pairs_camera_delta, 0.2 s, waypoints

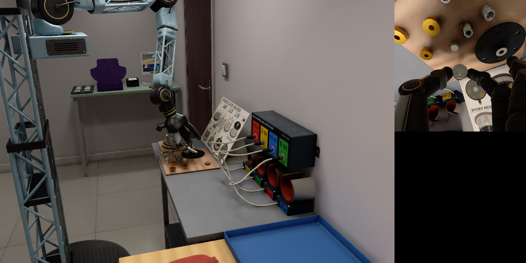R -44 74 1643, 44 86 27, 25 -41 88, 24, tips 0 -26 175, 30 95 176, 0 22 178, -30 96 176. Camera 668, -2 -95 -32

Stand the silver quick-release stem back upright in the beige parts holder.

position x=+1 y=-5 z=-6 rotation rx=+5.2 ry=+4.5 rz=+3.9 grip=-15 thumb thumb_x=+0 thumb_y=+11 thumb_z=-4 index index_x=+0 index_y=+0 index_z=+0 middle middle_x=+0 middle_y=-16 middle_z=-6 ring ring_x=+0 ring_y=-2 ring_z=+1
